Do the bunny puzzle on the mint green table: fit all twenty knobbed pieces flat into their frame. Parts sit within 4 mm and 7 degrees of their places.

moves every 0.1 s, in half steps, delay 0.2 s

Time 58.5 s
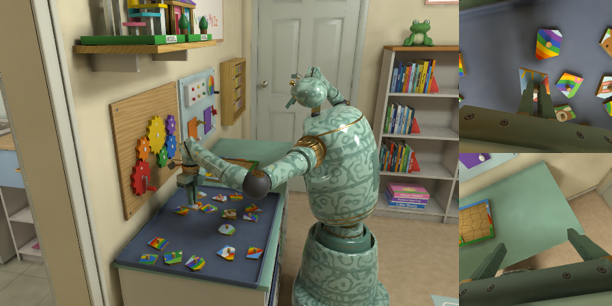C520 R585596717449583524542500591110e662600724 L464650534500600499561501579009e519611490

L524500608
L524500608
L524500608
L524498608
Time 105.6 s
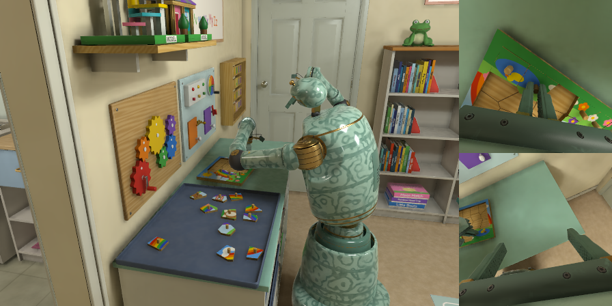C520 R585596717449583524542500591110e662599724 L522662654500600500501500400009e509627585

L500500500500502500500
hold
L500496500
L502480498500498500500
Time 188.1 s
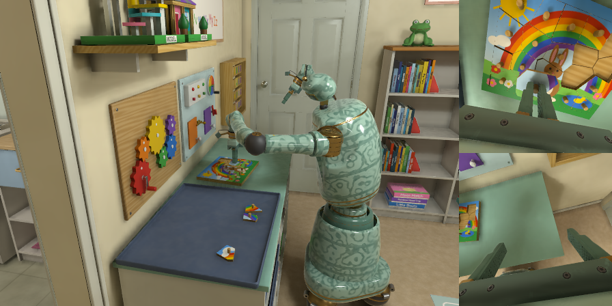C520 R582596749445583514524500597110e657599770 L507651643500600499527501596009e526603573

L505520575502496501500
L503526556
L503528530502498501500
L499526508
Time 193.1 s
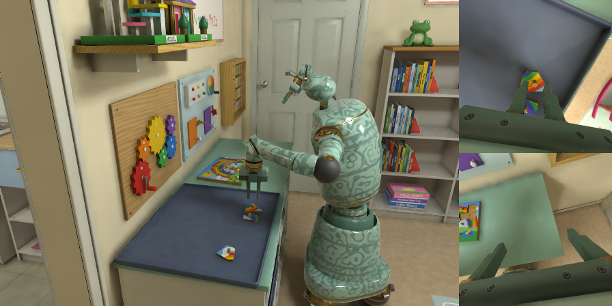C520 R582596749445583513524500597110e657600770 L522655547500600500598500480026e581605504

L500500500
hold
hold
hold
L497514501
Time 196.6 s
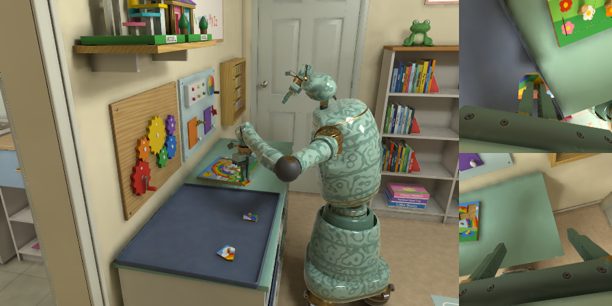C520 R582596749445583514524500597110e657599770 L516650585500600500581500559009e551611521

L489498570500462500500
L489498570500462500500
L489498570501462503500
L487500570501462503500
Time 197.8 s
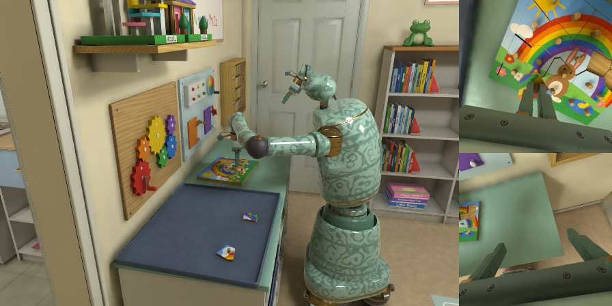C520 R582596749445583513524500597110e657599770 L508650633500600499504501600009e527604561

L489498572501462503500
L489498570501462503500
L487498570501462503500
L487500570501462503500
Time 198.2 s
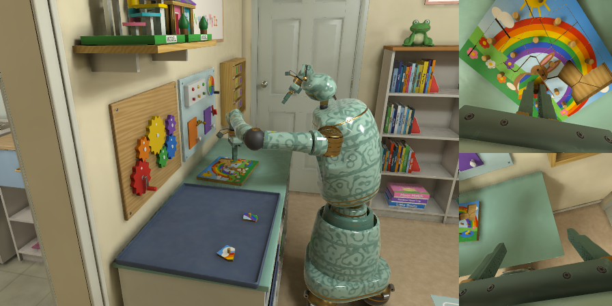C520 R582596749445583514524500597110e657599770 L506650650500600499471501596009e526600581

L490502568501464503500
L490504568502462501500
L488508561502462501500
L491510554501462503500
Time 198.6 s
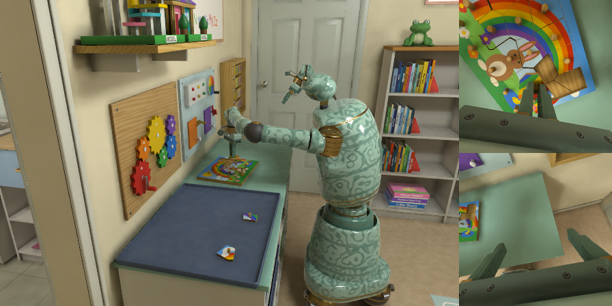C520 R582596749445583514524500597110e657599770 L504651664500600499448501586009e527598593

L492516542501462503500
L494520532501464503500
L496524518502478501500
L500524506502490501500
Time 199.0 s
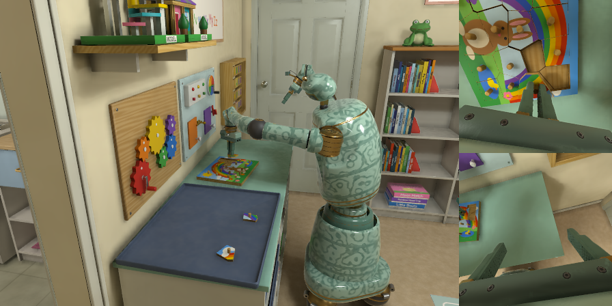C520 R582596749445583513524500597110e657599770 L502654675500600499425501567009e531599608

L500516500
hold
hold
hold
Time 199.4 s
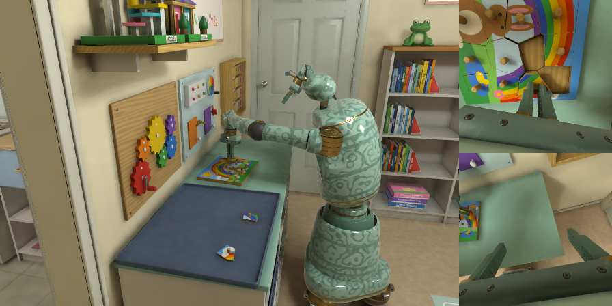C520 R582596749445583513524500597110e657599770 L501659677500600499420500560009e532602611

L503502499501500498500
L502506501503502497500
L502508501
L503510499
L504510499
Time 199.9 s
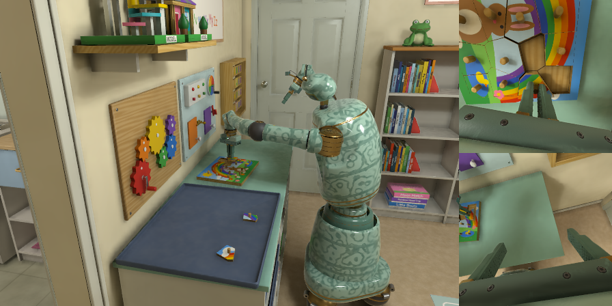C520 R582596749445583513524500597110e657599770 L501660677501600501421500561009e532603610

L506510500
L504508499
L503506499
hold
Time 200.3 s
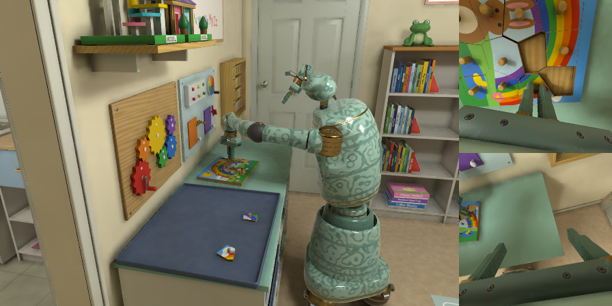C520 R582596749445583513524500597110e657599770 L502662677501600501421500561009e532604610

hold
L502498501500500500517
hold
hold
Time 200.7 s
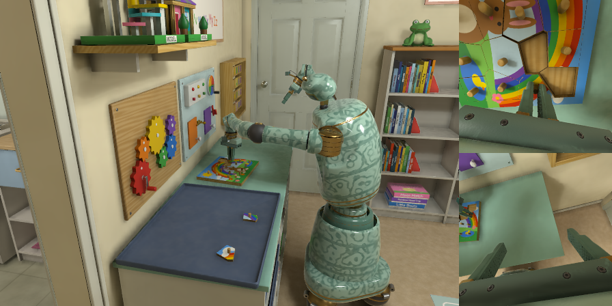C520 R582596749445583513524500597110e657599770 L502663677501600501421500561009e532604610

hold
L501496498
L501482498500502500500
L502466494500506500500
L506454470500518500500
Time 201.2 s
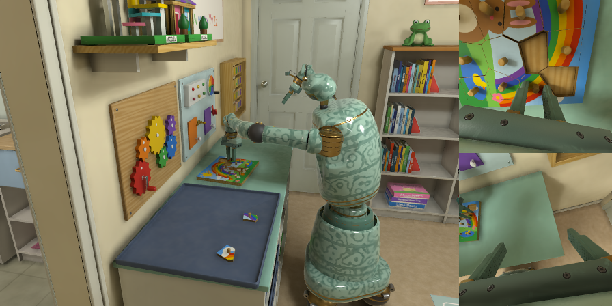C520 R582596749445583513524500597110e657599770 L503662677501600501421501561026e532604610

L507452439500530500500
L509462415500534500500
L514476401498536499500
L514488393499536497500e484506389
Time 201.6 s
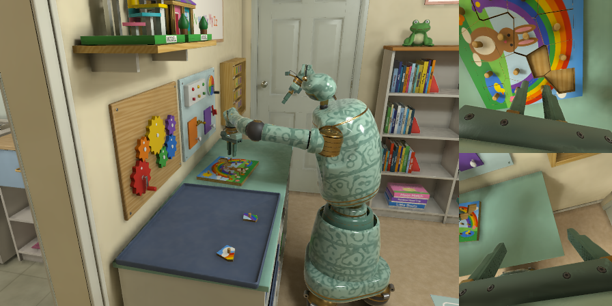C520 R582596749445583513524500597110e657599770 L504652665500600501434499575026e528598596

L513496391499534497500
L513500391499536497500
L515500391498536499500
L515500391498536499500
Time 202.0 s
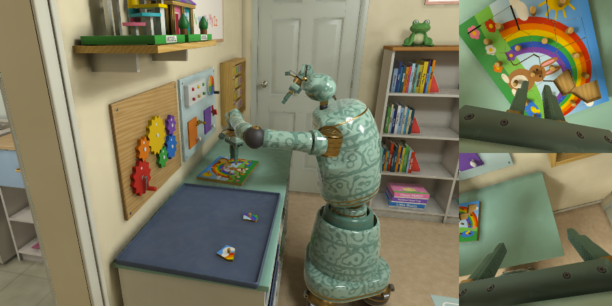C520 R582596749445583513524500597110e657599770 L506650645500600501454499589026e526599577

L513500391499536497500
L512500392497534497500e531520407
L515500391499534497500
L515502391499536497500
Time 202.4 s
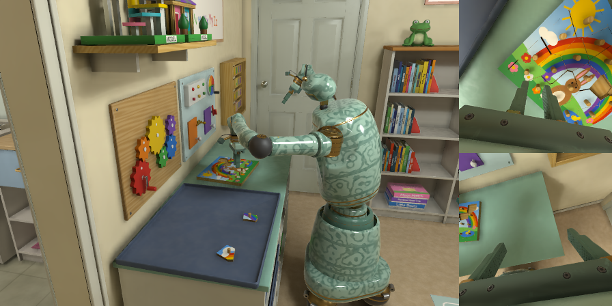C520 R582596749445583513524500597110e657599770 L508650621500600501480499598026e529601554

L515502391498536499500
L513500391498536499500
L513500391498536499500
L515500391498536499500
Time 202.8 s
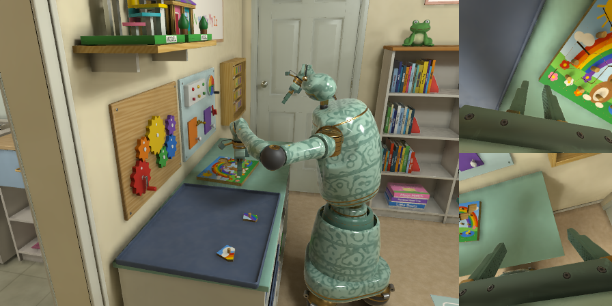C520 R582596749445583513524500597110e657599770 L511650598500600500506500600026e539605534

L514500393499534497500
L513500391499534497500
L513500391498536499500
L514498393498536499500
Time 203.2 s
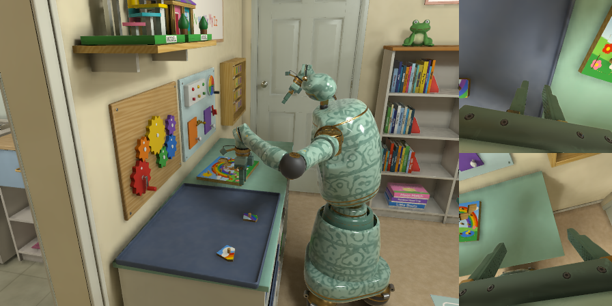C520 R582596749445583513524500597110e657599770 L513650571500600500536500593026e559607515

L514500393498534499500
L512502394500534500500
L512504399500536500500
L511512409498536499500
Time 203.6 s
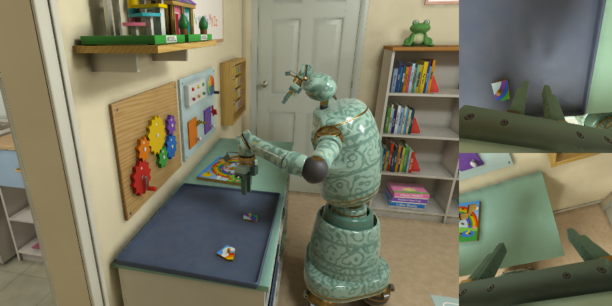C520 R582596749445583513524500597110e657599770 L516650550500600500557500582026e571606507

L509516427498534499500
L507520447500530500500
L505522466500526500500
L503514484
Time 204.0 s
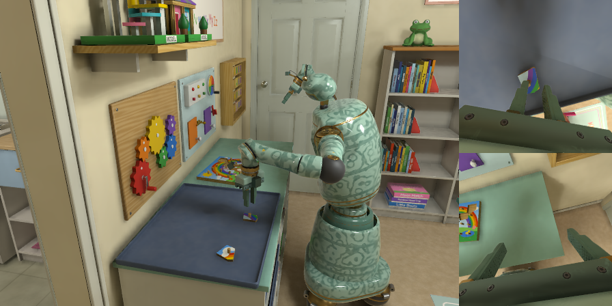C520 R582596749445583513524500597110e657599770 L518654531500600500578500563026e585604503

hold
hold
hold
L500498500500502500500
L498506499
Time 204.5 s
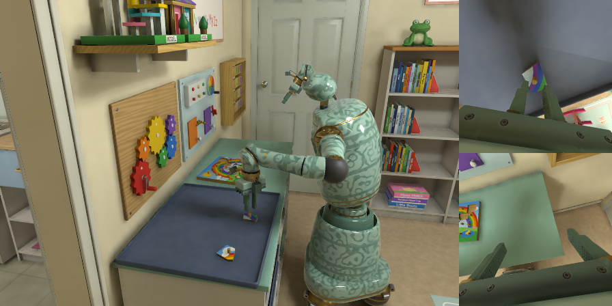C520 R582596749445583513524500597110e657599770 L518656529500600500582500558026e586604502

L496522501
L496530499
L500528500
L502520501
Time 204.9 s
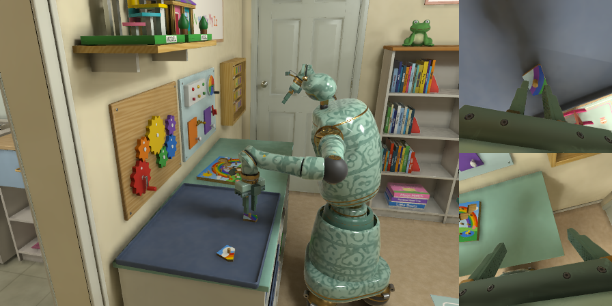C520 R582596749445583513524500597110e657599770 L517660529500600500582500557026e585605503

L500512500
L501506498
hold
L502500501
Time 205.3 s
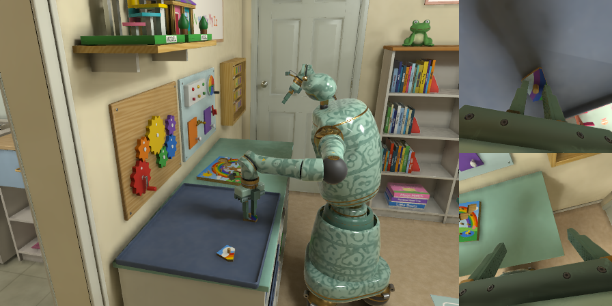C520 R582596749445583513524500597110e657599770 L517663529500600500582500557026e585605503

L502500501500500500474
hold
L500498500
hold
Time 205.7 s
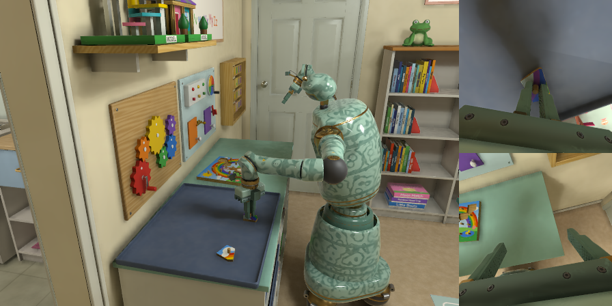C520 R582596749445583513524500597110e657599770 L517664529500600500582500557009e585605503

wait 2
L500480500500496500500
L500462506500490500500
L496450532500480500500
L492448563500470500500
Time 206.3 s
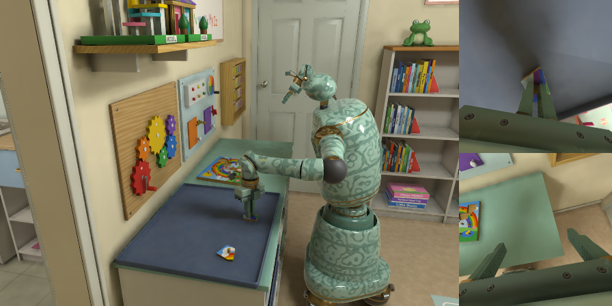C520 R582596749445583513524500597110e657599770 L517661529500600500581500559009e585604503

L486460586500466500500
L484474600500466500500
L483488608500466500500
L483496608500466500500e422508537
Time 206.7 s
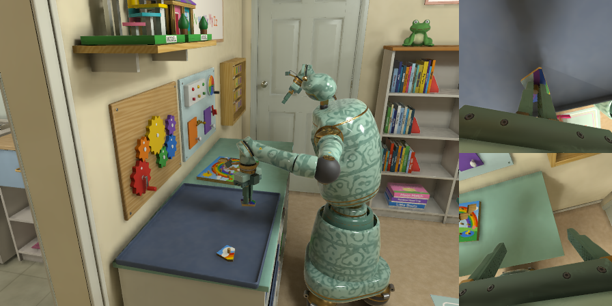C520 R582596749445583514524500597110e657599770 L515651544500600500566500575009e574606506

L482498610502466501500
L483498608501466503500
L485500609501464503500
L484500611502464501500
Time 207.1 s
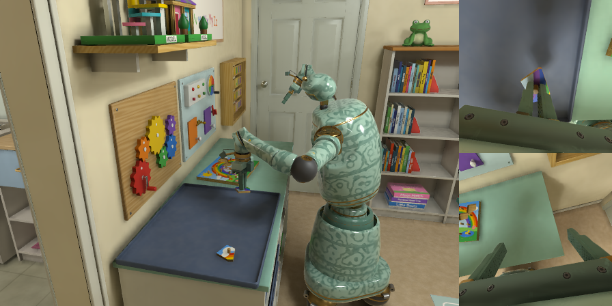C520 R582596749445583514524500597110e657599770 L511650568500600500544500590009e557608516

L483500608502466501500
L483498608502466501500
L482498610501466503500
L483500608501466503500
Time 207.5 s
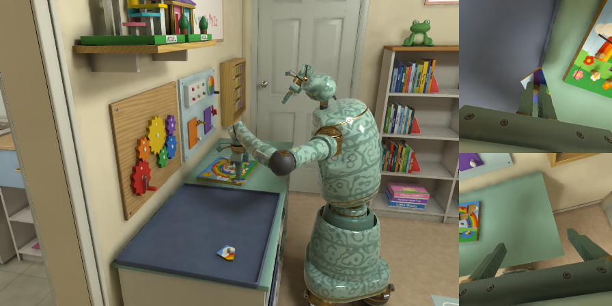C520 R582596749445583514524500597110e657599770 L508650589500600500522500597009e545607527

L483500608502464501500
L483498608502464501500
L483498608501466503500
L483498608501466503500
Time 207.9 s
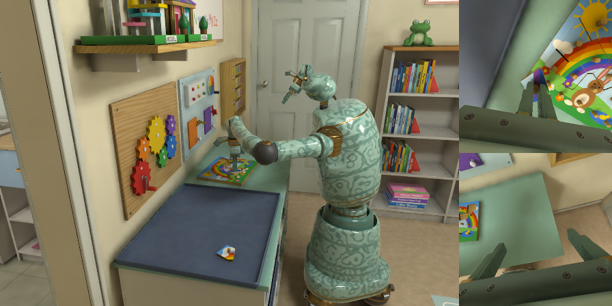C520 R582596749445583514524500597110e657599770 L505650614500600499496501600009e532604547

L483500608504466501500
L481500608503466503500
L482506606501466503500
L484512600501466503500e503508604
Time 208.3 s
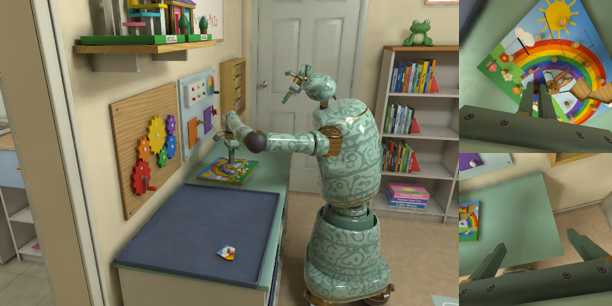C520 R582596749445583514524500597110e657599770 L502650638501600499470501596009e526600570

L486520582503464503500
L489528559504468501500
L494530532502480501500
L497528509502490501500
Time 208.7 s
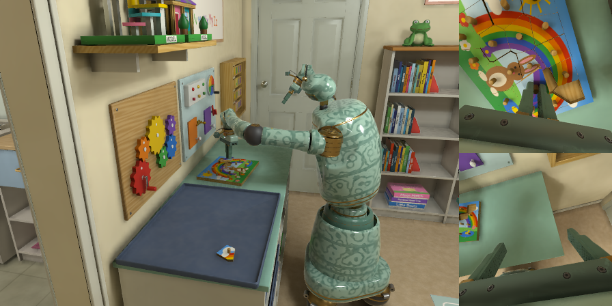C520 R582596749445583513524500597110e657600770 L498654661500600500444500583009e527601595

L498518499
hold
hold
hold
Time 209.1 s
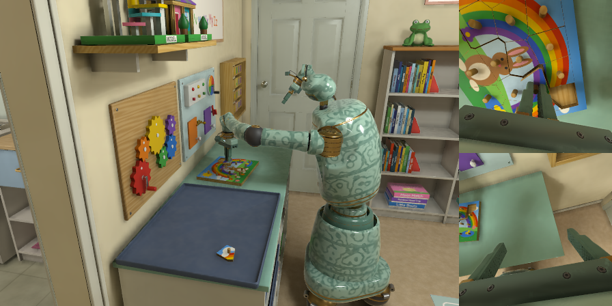C520 R582596749445583513524500597110e657600770 L498659664500600500438500579009e527604597

L497502497
L495504496
L496508499
L500510500
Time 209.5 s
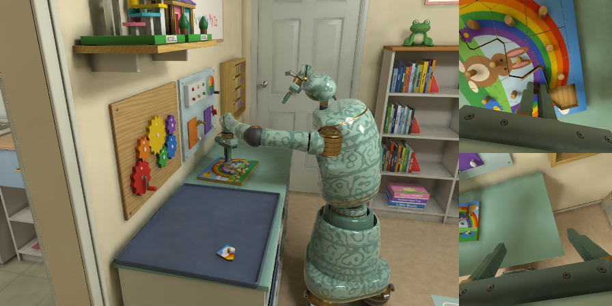C520 R582596749445583513524500597110e657600770 L497659664500600500438500579009e527604597

L501510498
L501510496
L501508498
L501506498
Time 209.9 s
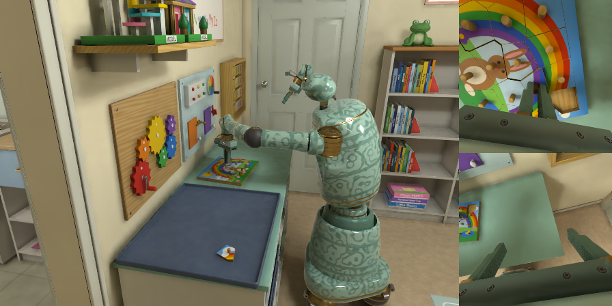C520 R582596749445583513524500597110e657600770 L497662664500600500438500579009e527605597

hold
hold
L500500500499500502517
hold
hold
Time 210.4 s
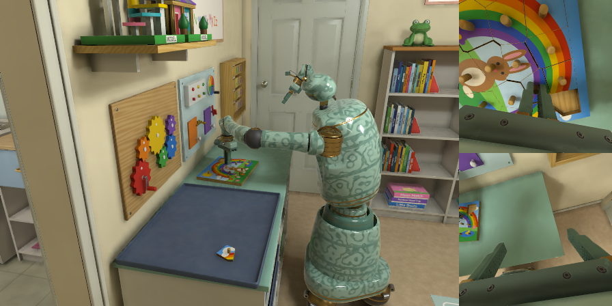C520 R582596749445583513524500597110e657600770 L497663663500600501438499579009e527606596

hold
hold
hold
hold
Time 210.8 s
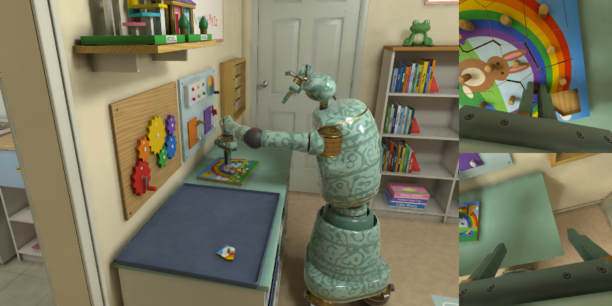C520 R582596749445583513524500597110e657600770 L497663663499600501438499579018e527606596

hold
L503488499
L501470496
L502456480498506499500
L504450451497512501500
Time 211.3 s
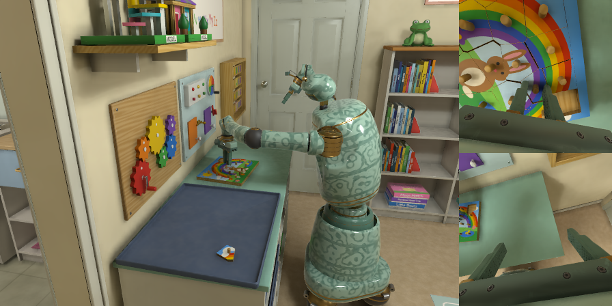C520 R582596749445583513524500597110e657600770 L497662663499600500438499579026e527606596

L502454423497514503500
L503468402497514503500
L504484392497514503500
L504494387497514503500
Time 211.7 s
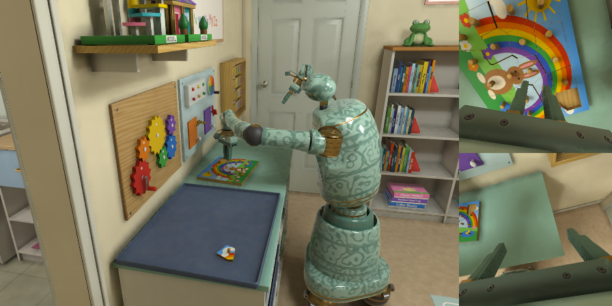C520 R582596749445583513524500597110e657600770 L497651651497600499445499584026e526599580

L504500387497516501500
L504500387497516501500
L505500390497514503500
L505500390497514503500e535516408
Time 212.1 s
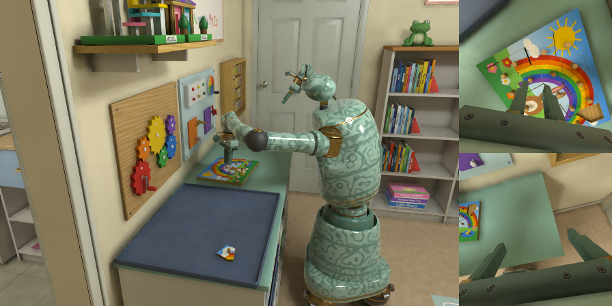C520 R582596749445583513524500597110e657600770 L497650626494600498455499590026e529599557

L503500389497514503500e540522412
L504500387497514503500e548516413
L504502387497516503500
L505500388497516503500
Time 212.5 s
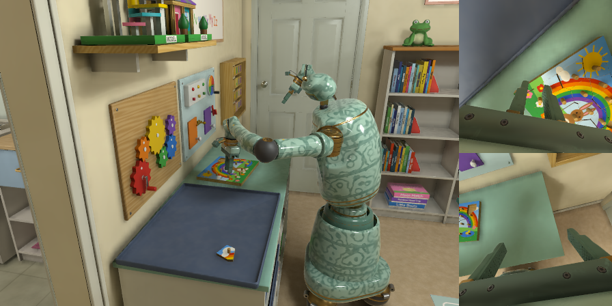C520 R582596749445583513524500597110e657599770 L498650602490599497465499594026e538603536

L505500390497514503500
L502500391497514503500
L505500390497514503500
L505498390499514504500
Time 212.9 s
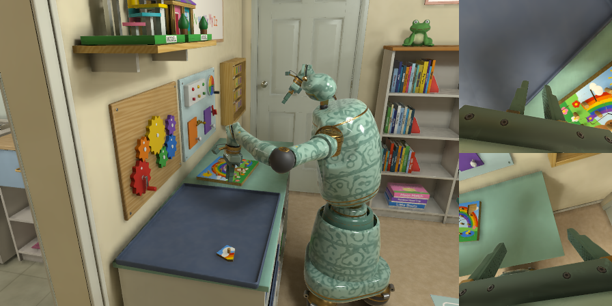C520 R582596749445583513524500597110e657599770 L498650578486599497477499597026e552605520

L504498392499514504500
L504500392499514504500
L504500392499514504500
L504498392499514504500
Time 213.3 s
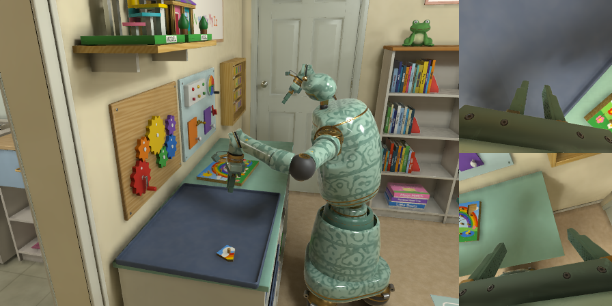C520 R582596749445583513524500597110e657599770 L498650556483599498486499599026e564606511

L504500392499514504500
L504500392499516504500
L504498392498516506500
L504498392500514506500
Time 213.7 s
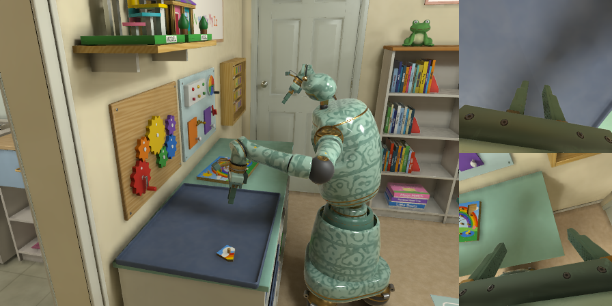C520 R582596749445583513524500597110e657599770 L499650532480598500497499600026e577606505

L504500392501514504500
L504500392499514504500
L504500394499516504500
L503502396500516506500
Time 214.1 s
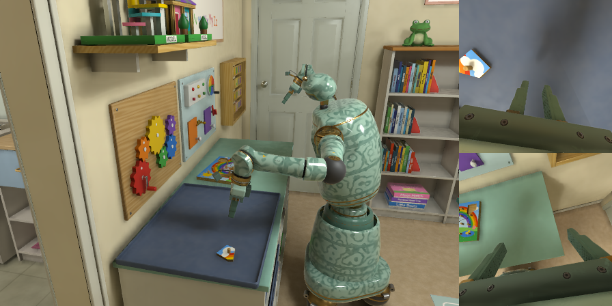C520 R582596749445583513524500597110e657599770 L499650508477597503509499600026e585605503

L501506401500514506500
L501512414499514504500
L496516435499514504500
L494520456499512504500
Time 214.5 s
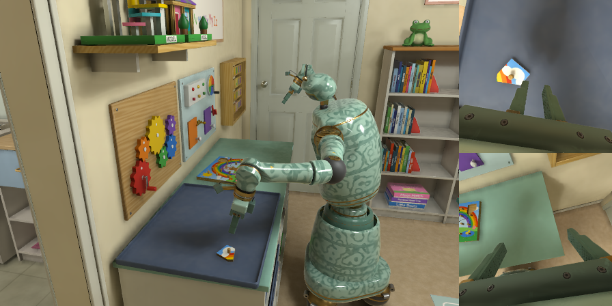C520 R582596749445583513524500597110e657599770 L500651482473596507521499598026e582605503

L495518477499508502500
L496508492499504502500
hold
hold
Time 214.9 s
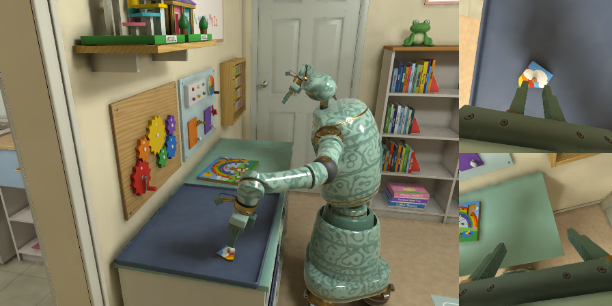C520 R582596749445583513524500597110e657599770 L499655474472596509529500596026e578606505

hold
hold
L495514503
L491530503
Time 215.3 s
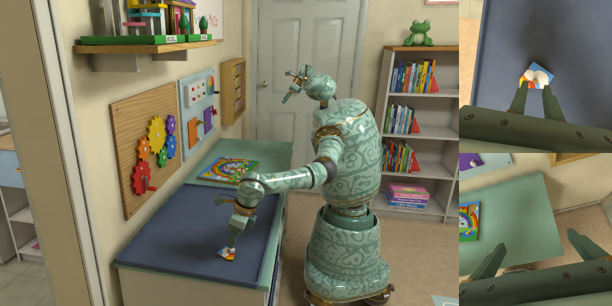C520 R582596749445583513524500597110e657599770 L499655474471595509529500596026e578606505

L491532503
L493526502
L497516501
L500508500
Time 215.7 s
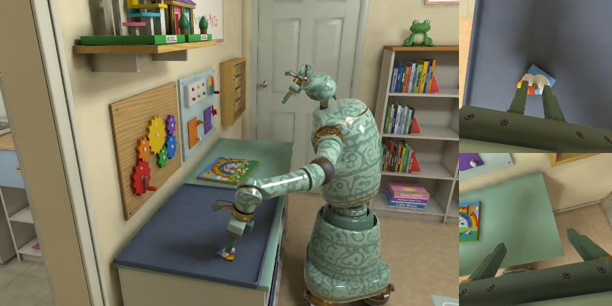C520 R582596749445583513524500597110e657599770 L497661475471595509529500596026e576607505

hold
L500500500
L500500500500500500474
hold
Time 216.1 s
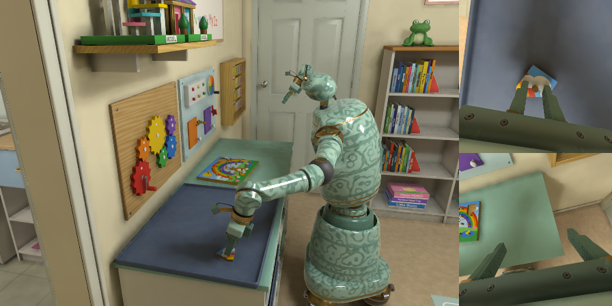C520 R582596749445583513524500597110e657599770 L496663475471595509529500596026e576607506

hold
hold
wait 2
L506482502
L510464509500498500500
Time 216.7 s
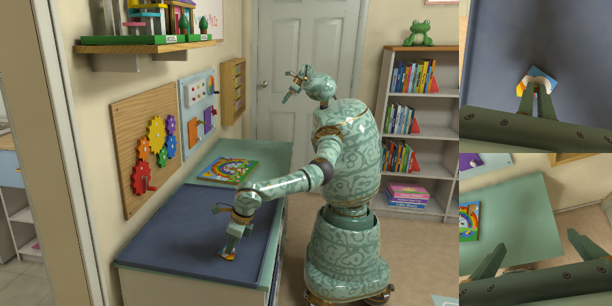C520 R582596749445583513524500597110e657599770 L496663475471595509529500596009e576607506

L510450533500496500500
L511450561500496500500
L508460585500496500500
L503474600502496501500
